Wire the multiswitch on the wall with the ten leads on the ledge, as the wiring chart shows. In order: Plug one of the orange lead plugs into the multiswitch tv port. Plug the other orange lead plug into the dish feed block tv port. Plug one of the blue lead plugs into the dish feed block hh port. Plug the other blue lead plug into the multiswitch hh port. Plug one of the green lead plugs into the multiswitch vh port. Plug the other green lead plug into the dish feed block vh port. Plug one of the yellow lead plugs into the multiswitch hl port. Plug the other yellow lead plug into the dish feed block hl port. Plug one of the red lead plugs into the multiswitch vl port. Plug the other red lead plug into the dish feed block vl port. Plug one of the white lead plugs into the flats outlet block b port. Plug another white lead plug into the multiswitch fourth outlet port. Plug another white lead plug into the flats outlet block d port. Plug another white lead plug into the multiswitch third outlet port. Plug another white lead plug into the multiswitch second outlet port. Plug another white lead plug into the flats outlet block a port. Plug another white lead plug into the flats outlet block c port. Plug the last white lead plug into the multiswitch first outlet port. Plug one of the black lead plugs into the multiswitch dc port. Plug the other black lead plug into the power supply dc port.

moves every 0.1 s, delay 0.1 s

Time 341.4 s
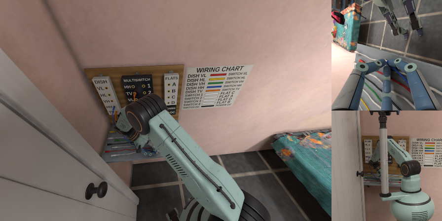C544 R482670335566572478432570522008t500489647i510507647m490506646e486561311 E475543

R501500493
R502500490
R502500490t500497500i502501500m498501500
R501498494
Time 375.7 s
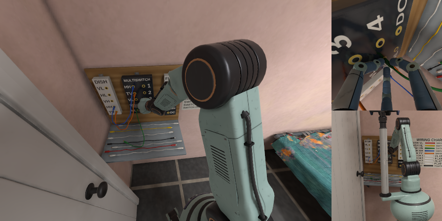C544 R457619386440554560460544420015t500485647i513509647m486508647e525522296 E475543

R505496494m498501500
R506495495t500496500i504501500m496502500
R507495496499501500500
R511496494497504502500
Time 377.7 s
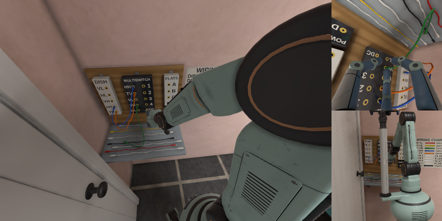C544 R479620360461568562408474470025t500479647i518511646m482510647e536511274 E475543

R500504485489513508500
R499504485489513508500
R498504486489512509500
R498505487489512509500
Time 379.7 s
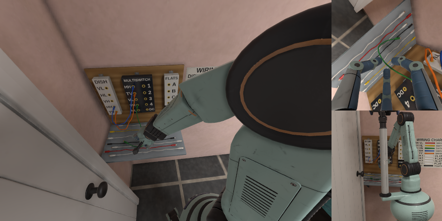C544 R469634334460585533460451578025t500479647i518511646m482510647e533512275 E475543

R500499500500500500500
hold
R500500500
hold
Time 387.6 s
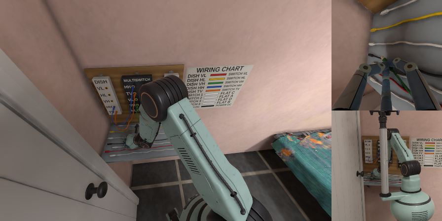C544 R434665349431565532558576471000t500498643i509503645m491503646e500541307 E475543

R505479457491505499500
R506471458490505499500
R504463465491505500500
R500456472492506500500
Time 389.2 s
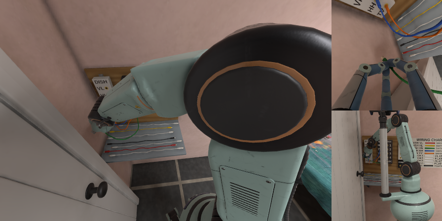C544 R420604341451576542537562431000t500498643i509503645m491503646e518516278 E475543

R489483548504517496500
R493492546504518495500
R496504541505519494500
R499514537505518494500
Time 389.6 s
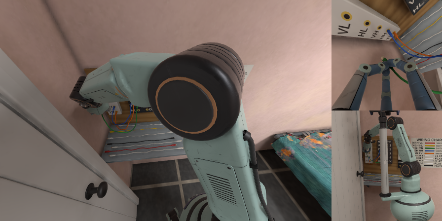C544 R417598361469577556522563426000t500498643i509503645m491503646e507524285 E475543

R501520533505516494500
R502521528504513495500
R502516520503508497500
R501508512502503498500
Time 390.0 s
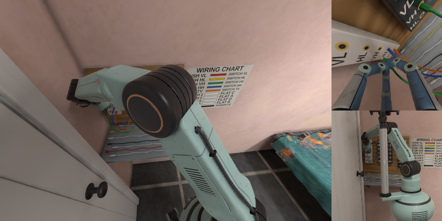C544 R418606375488576564511566425000t500498643i509503645m491503646e497533291 E475543

R501502505501501499500
hold
hold
hold
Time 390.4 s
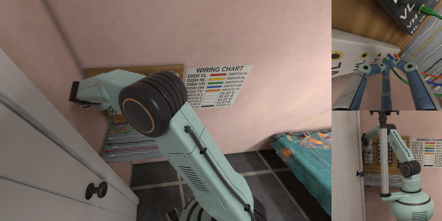C544 R418607377490575566511566426000t500498643i509503645m491503646e496534292 E475543

R499501503
R498501505
R497501506499499500500
R498500506
R499500505
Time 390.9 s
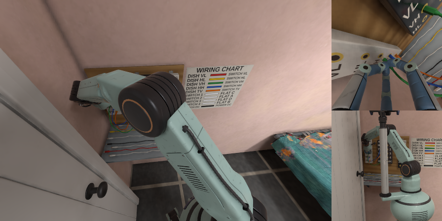C544 R418607379490575565511566425000t500498643i509503645m491503646e495536294 E475543

R499500504
R499501504
R499501505
hold
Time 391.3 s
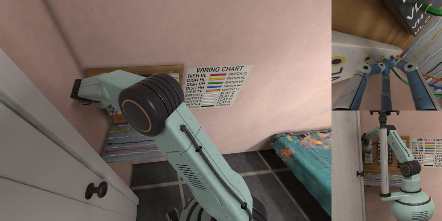C544 R417607381489575565511566425000t500498643i509504645m491503646e494537295 E475543

hold
R499500506502500501500
R499500509503500501500
R499501511503500500500
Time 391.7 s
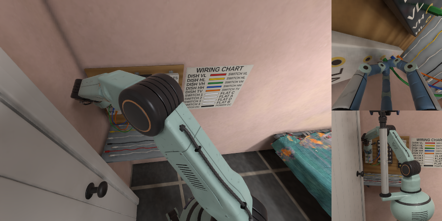C544 R417607382489575566511567426000t500499642i509505645m491503646e494537295 E475543

R499501513503500500500
hold
hold
hold
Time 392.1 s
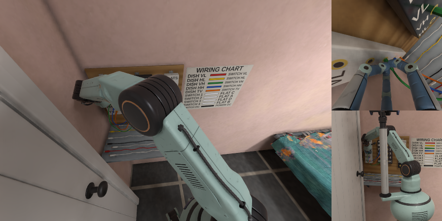C544 R416607384489573567511568428000t500500642i509506645m491504646e494538296 E475543

R501501502
R502501498
R501501497
R501500498501500500500
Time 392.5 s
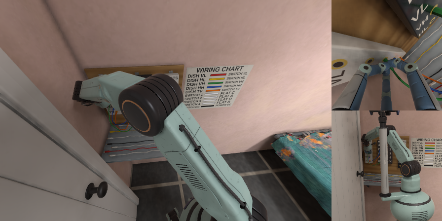C544 R417607382489573568511569428000t500499642i509505645m491503646e494537294 E475543

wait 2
Rt500520484i467482470m535482467
Rt500513490i474486479m528486477
Rt500499500i489495494m512496493
Rt500489504i501502501m499503500
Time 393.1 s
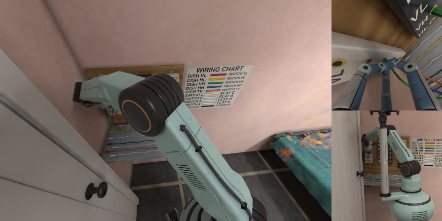C544 R417607382489572568511569429000t500497643i509504645m491502646e494536294 E475543

Rt500489504i503503502m497505501
hold
Ri502503501
Rm499503500
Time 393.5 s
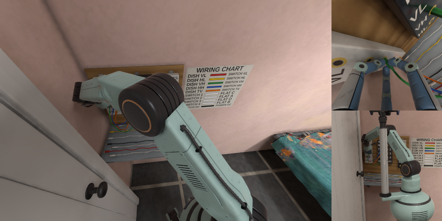C544 R417607382489572568511569429012t500487647i512507647m488507647e494536294 E475543

Ri500501500m500502500
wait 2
R500500498t500498500i501501500m499502500
R500499496t500496500i503502500m497504500
R501496495m496504500
R501493494t500495500i505503500m495502500
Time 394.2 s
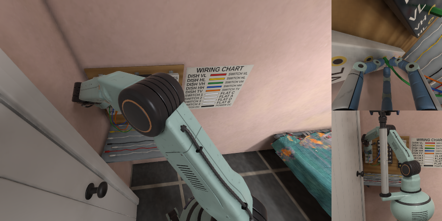C544 R417607381489572568511569429016t500484647i513508647m486509646e495535293 E475543

R501492494500501500500t500495500i505503500m496501500
R503491494i504502500
R509484490499502501500
R517477485498504502500
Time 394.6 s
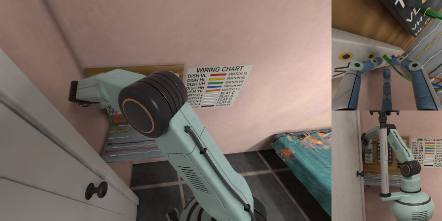C544 R418603378489572568510569429026t500479647i518511647m482511646e498532291 E475543

R526471479497507503500
R532471476496509503500
R535473473496510502500
R537477472496510502500
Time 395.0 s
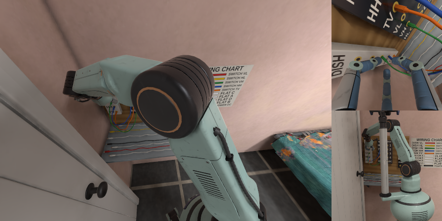C544 R430591369493574566499567425027t500478647i519511647m482511646e509522283 E475543

R540483471497511501500
R542490472497512500500
R543497475497513500500
R543505478497514499500
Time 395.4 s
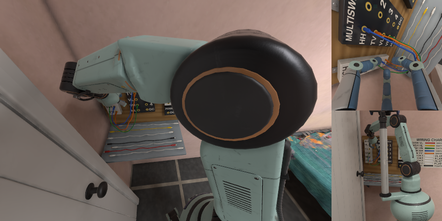C544 R448584356502577564485563424027t500478647i519511647m482511646e523514275 E475543

R544515482498515499500
R543523487498514499500
R541530493498514498500
R536534499498514498500
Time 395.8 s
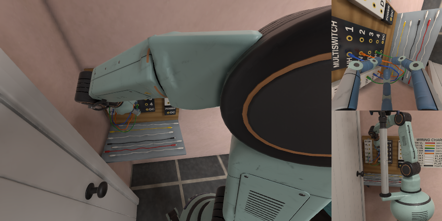C544 R467592349515578560470562427027t500478647i519511647m482511646e529512272 E475543

R532539503498515498500
R530542505499515498500
R528544508499514498500
R525544510499513498500
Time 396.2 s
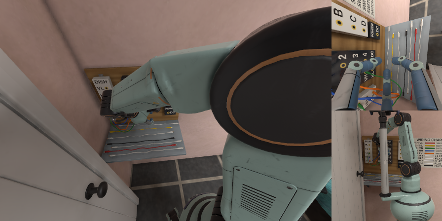C544 R482609350530579554456561434027t500478647i519511647m482511646e525514277 E475543

R524545511499513498500
R523545511499513499500
R523546512499513499500
R522546513499513498500
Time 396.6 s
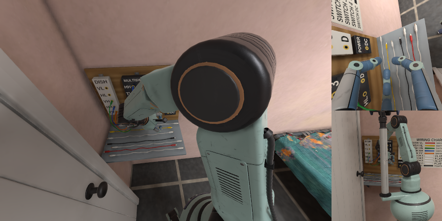C544 R493629355542579545445561443027t500478647i519511647m482511646e516521288 E475543

R522545514500514498500
R521544515500514499500
R520544518501514499500
R518542523501515498500
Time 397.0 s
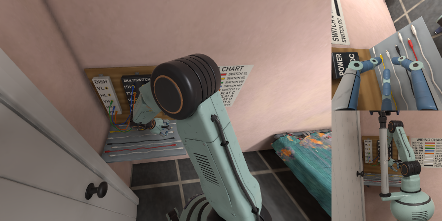C544 R503649361553578534436563456027t500478647i519511647m482511646e507533303 E475543

R513536530502516498500
R506527536503516498500
R501519536503514498500
R498513532503512498500
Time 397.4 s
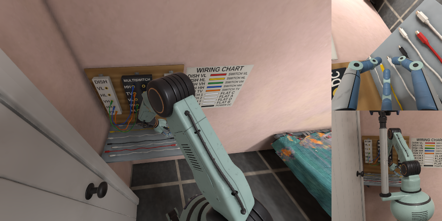C544 R508663374562575522429566474027t500478647i519511647m482511646e503551318 E475543

R498508521502507498500
R499506510501503499500
hold
hold
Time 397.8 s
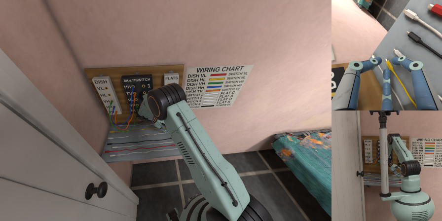C544 R508667382566573517429568483027t500478647i519511647m482511646e502558322 E475543

hold
R499502504501498499500m499500500
R498505507501497498500
R498507508501497497500
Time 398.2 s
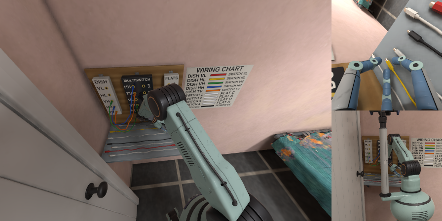C544 R507668383566573519430569482027t500478647i519511647m481511646e501559323 E475543

R499508506
R500508503500499499500
R500507501
hold
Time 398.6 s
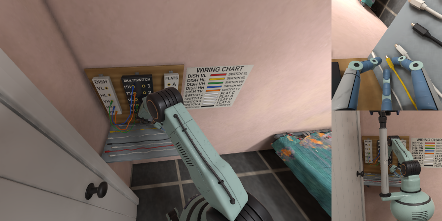C544 R507671385568571521432571481028t500478647i519511647m481511647e500563324 E475543

R500501500
hold
hold
Rt500506500i495497500m504498500
R500501500
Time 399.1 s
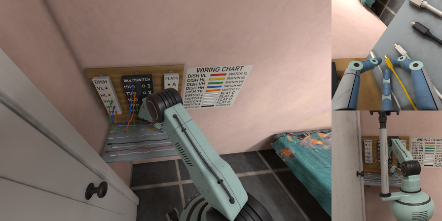C544 R507671385568571521432571481026t500479647i518510647m481511647e500563324 E475543

Rt500506500m504498500
R500501500t500506500i495497500m504497500
Rt500505500i495497500m504497500
Rt500506500i495497500m504497500
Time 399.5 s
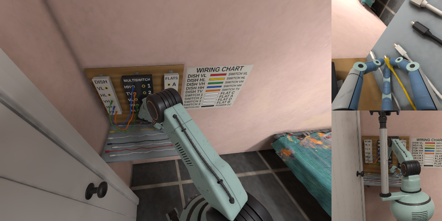C544 R507672385568571521432571481012t500487647i512507647m486508647e500563324 E475543

Rt500506500i495497500m505498500
Rt500506500i499500500m505498500
Rt500505499m506498499
Rt500503498i492497496m507497497
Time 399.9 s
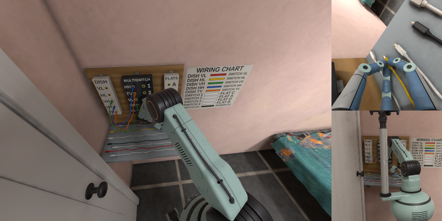C544 R507672385568571521432571481005t500494647i511505648m489506648e500563324 E475543

Rt500505496i487494493m510495493
Rt500503497i489495494m507497495
Rt500501499i494498497m504499497
Ri495498498m503500499
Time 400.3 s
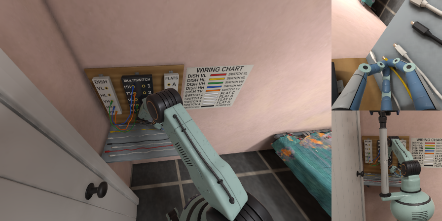C544 R507672385568571521432571481001t500495645i509504646m490504646e500563324 E475543

hold
Rt500501500
hold
R500500500t500498500i498500498m502501499
R499499500t500492501i503503500m498503500
R499498500t500488501i506505500m495505500
R500498500i507505500m494505500
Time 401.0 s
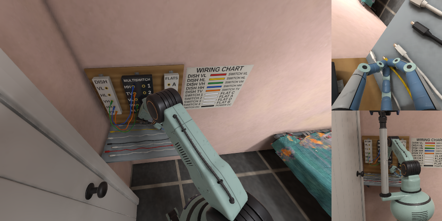C544 R507672385568571521432571481007t500490646i510505646m489506646e500563324 E475543

Rt500494500i505503500
Rm498501501
hold
hold
